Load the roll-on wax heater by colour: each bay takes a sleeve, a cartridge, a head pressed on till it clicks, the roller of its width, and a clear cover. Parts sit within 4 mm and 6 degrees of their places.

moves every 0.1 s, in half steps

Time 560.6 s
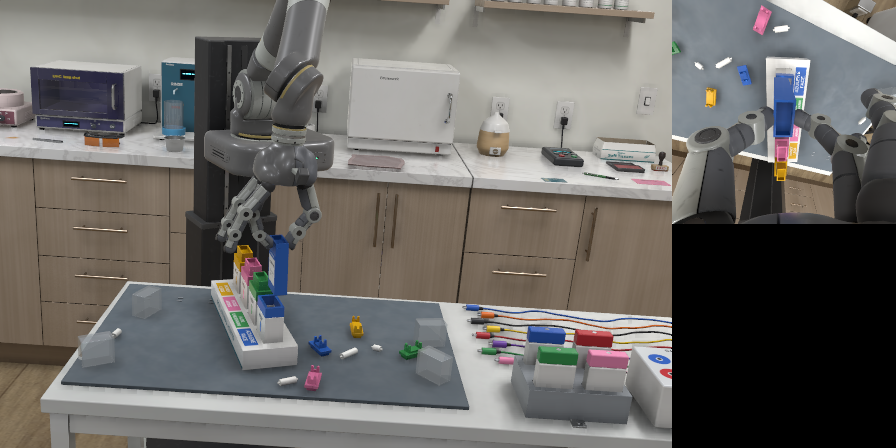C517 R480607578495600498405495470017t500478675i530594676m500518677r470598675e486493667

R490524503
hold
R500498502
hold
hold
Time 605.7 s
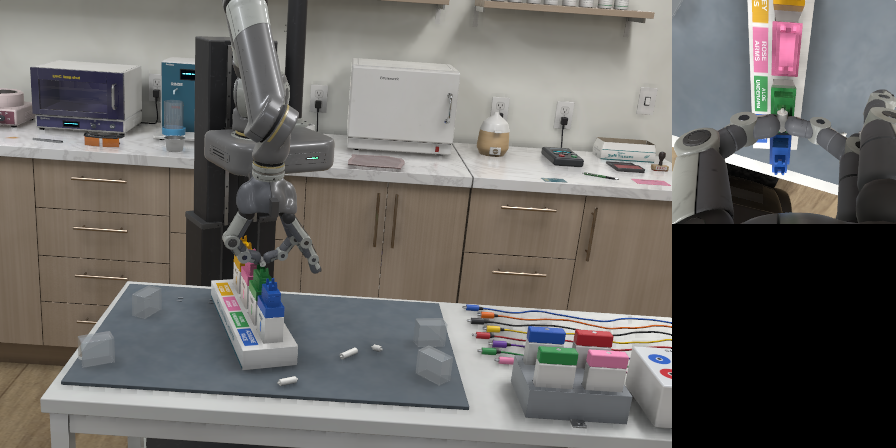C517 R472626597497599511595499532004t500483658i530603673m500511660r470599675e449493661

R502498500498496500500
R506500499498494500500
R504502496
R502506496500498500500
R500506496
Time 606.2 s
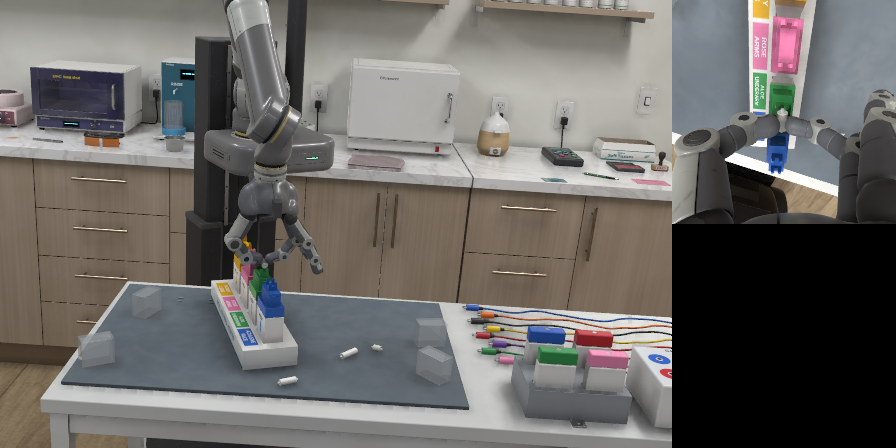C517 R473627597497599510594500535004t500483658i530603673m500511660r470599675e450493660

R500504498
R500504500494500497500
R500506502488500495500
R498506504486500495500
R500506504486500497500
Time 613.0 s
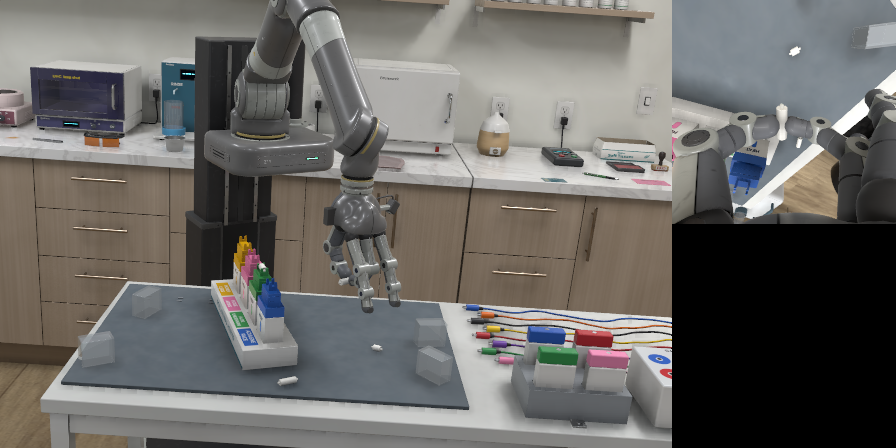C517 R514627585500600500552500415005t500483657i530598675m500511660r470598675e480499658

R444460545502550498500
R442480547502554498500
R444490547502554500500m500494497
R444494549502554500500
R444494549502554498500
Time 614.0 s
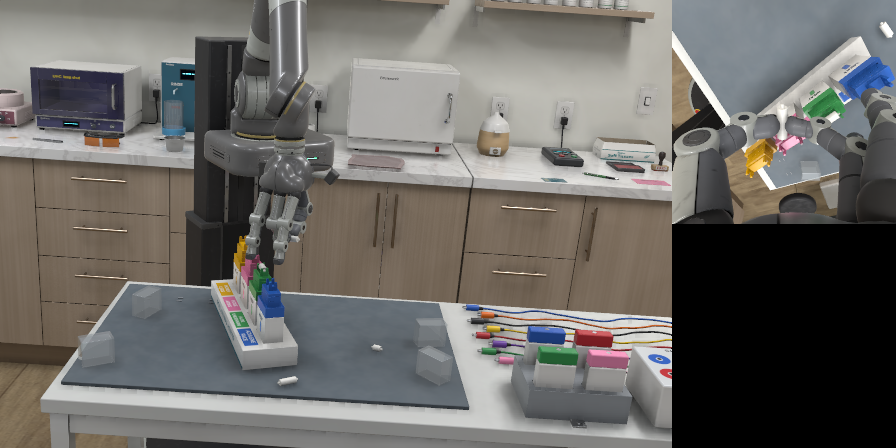C517 R482619612504600497453499412005t500483658i530595677m500511660r470595677e470479682

R444494547502552498500
R444494549500552498500
R444494549498552500500
R444500549500552500500
R446512550500552500500
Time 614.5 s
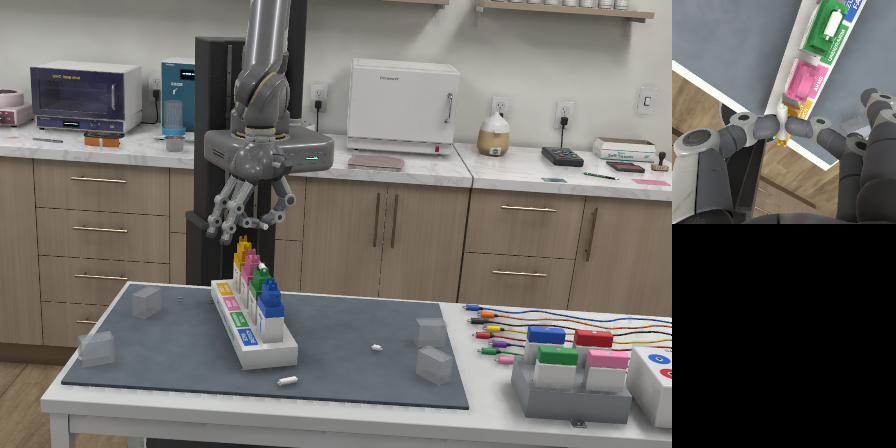C517 R467618626504600495415500447005t500483658i530595677m500511660r470595677e465473694

R454526540500544500500
R472540526500528500500
R485538513500514502500
hold
hold
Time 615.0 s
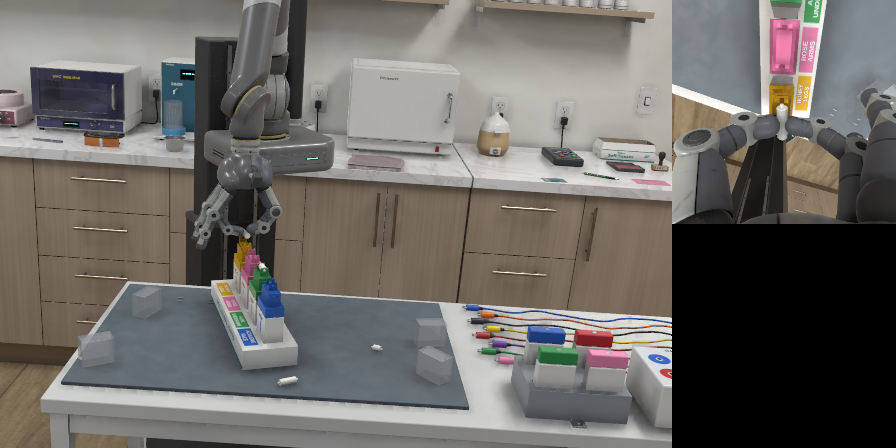C517 R459625633502600494405500469005t500483658i530595677m500511660r470595677e465474692

hold
R500500500
R500502498
R502508500502506500500
R502512502504510500500
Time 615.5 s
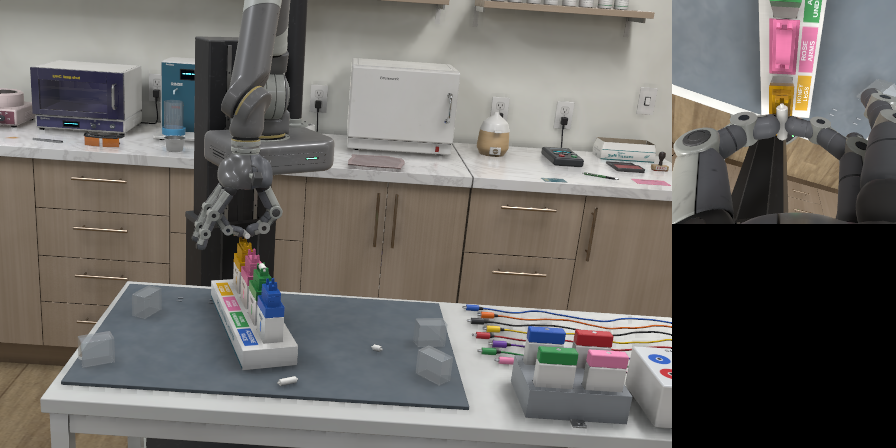C517 R459625633502600494405500469005t500483658i530595677m500511660r470595677e466474691

R502510504502506500500
R500506504
R498504504
R498506504
R500506502504500500500
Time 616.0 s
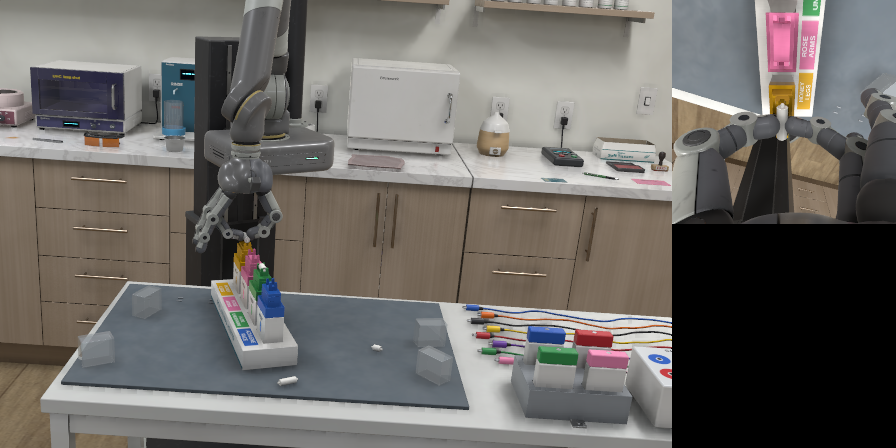C517 R459628634502600495404500473005t500483658i530595677m500511660r470595677e466475689

R500504500506500503500
R500506498508500503500
R500508498508500503500
R500508498
R500506498
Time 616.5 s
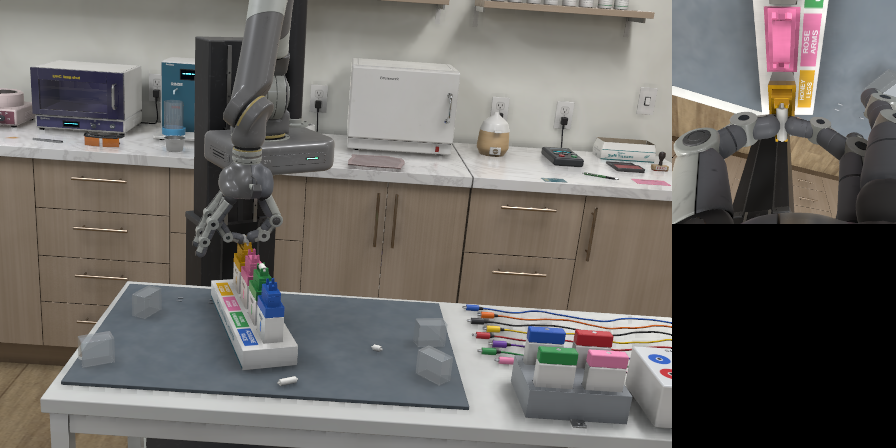C517 R459630633500600501404500473004t500483658i530595677m500511660r470595677e468477685

R500506502
hold
hold
R500504500
hold
R500506500
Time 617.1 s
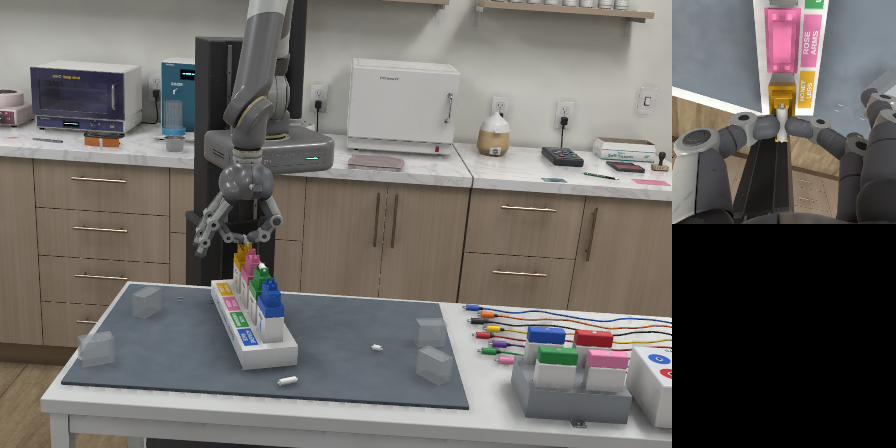C517 R460630633500600501404500473004t500483657i530595677m500511660r470595677e468477685

hold
hold
hold
Rt500502500m500495498
Rt500501500m500498499
R500500500t500499500m500501500
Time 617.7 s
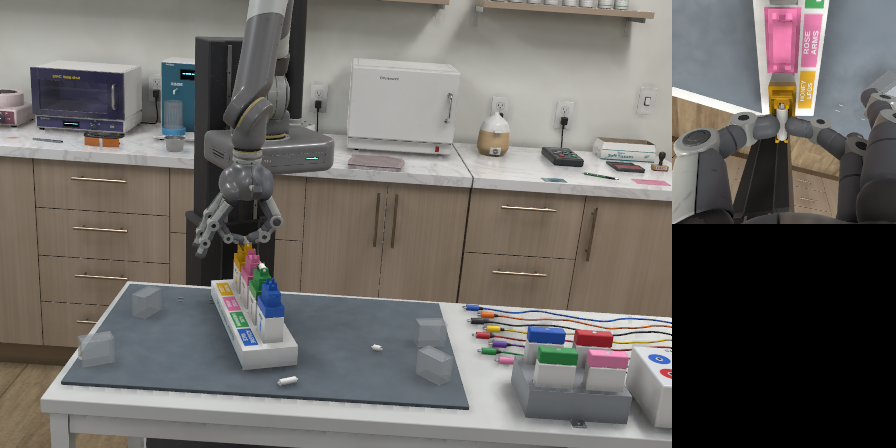C517 R460630633500600501404500473005t500483658i530595677m500511660r470595677e468477684

R500494500t500498500m500502500
R500478500t500496500m500503500
R504460496t500495500m500504500
R521444488500492500500t500494500i500515492m500509500r500515492
R538440477500486500500i500522487r500522487
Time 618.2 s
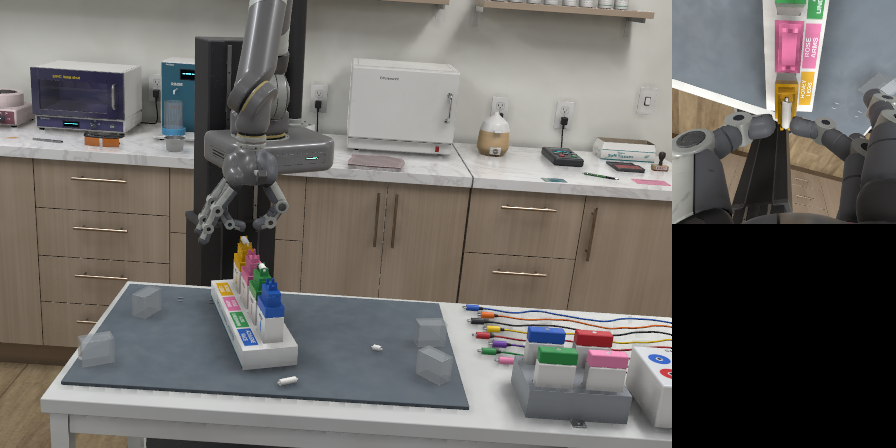C517 R463620632500600501405500469017t500478658i530602673m500518660r470602673e468474691

R561456463500478500500i500522486r500522486
R578478450502472500500i500514490r500515490
R587496445502470500500i500510492r500510492
R589508445500468500500i500507494r500506495e528522458
R589512447498468498500r500503497
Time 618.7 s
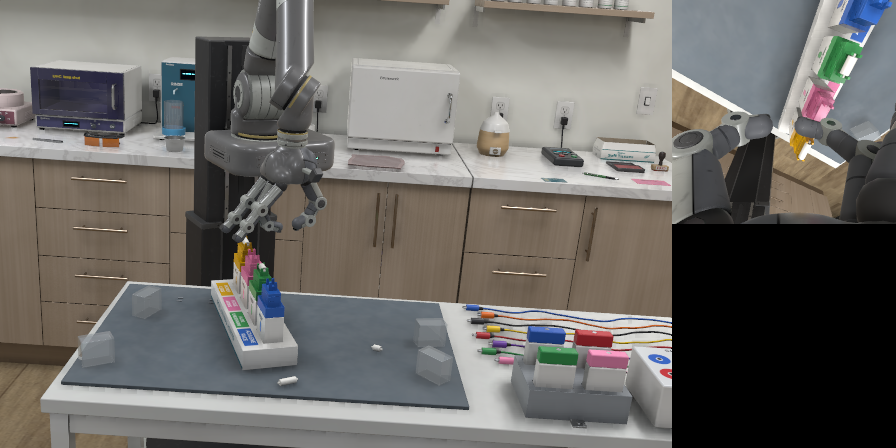C517 R485617618499600501417500444023t500475658i530623659m500522660r470621660e474477687

R587512447498470498500r500504496
R587514447498470498500
R587514447498468498500r500505496
R587514447498468498500
R587514447498470498500r500503497
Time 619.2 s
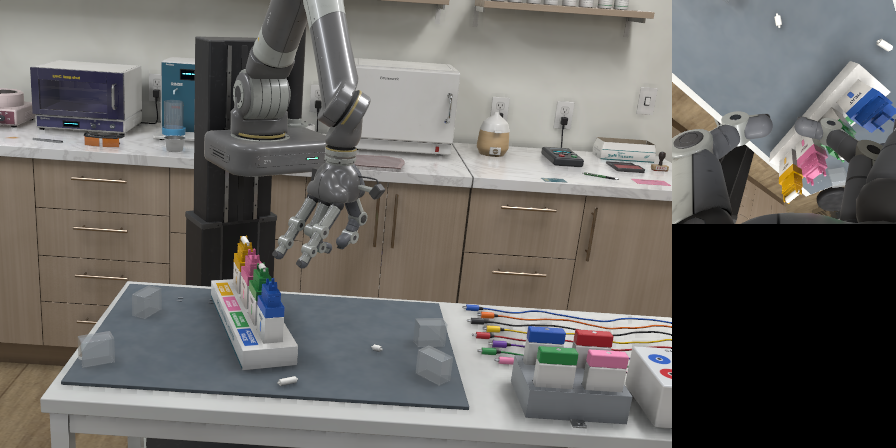C517 R509620603500600501437500422023t500475658i530624657m500522660r470625657e484486675

R587520449498470500500
R583528449500472500500
R574544454500474498500
R562562461498478498500
R540582473498486498500
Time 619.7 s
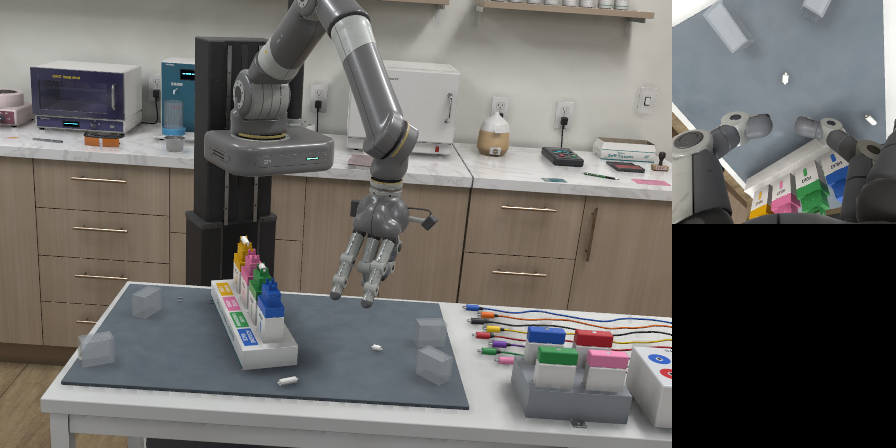C517 R528631591499600501457501410023t500475658i530624657m500522660r470625657e495502661

R521594488498492498500
R504602496
R498600500
R498584500
R498560500
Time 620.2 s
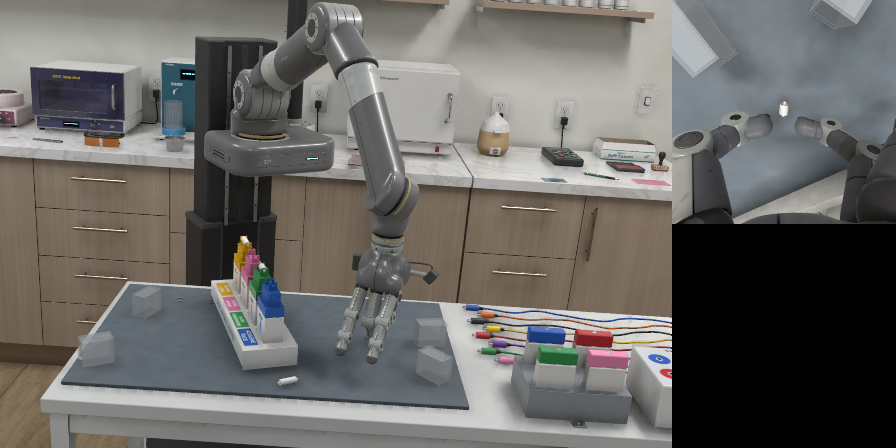C517 R531658589500600501460501408023t500475658i530624657m500522660r470625657e500518652

R498532502
hold
hold
hold
R498512500500504500500
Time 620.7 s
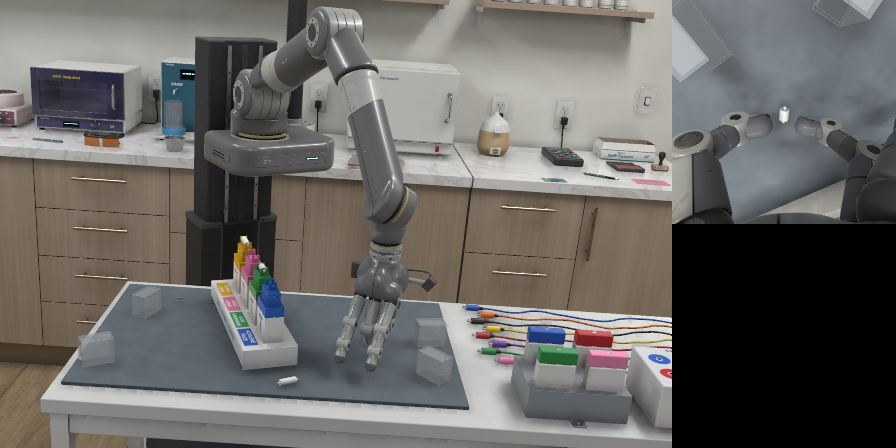C517 R531661589500600500460500408023t500475658i530624657m500522660r470625657e500521651

R498526500500508500500
R498526500
R500520500498502500500
hold
hold
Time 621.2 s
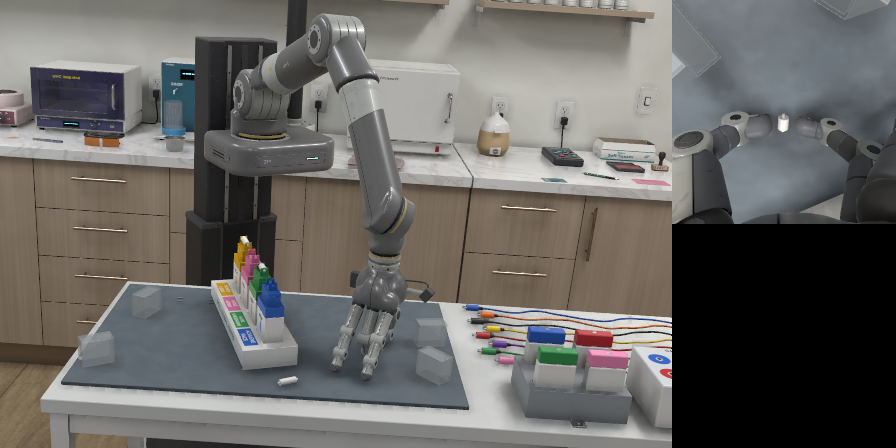C517 R530666589500600500457500410023t500476658i530624657m500522660r470625657e502524649

hold
Rt500504500m500496500
Rt500505500
Rm500496500
Rt500504500m500496500
Rm500496500
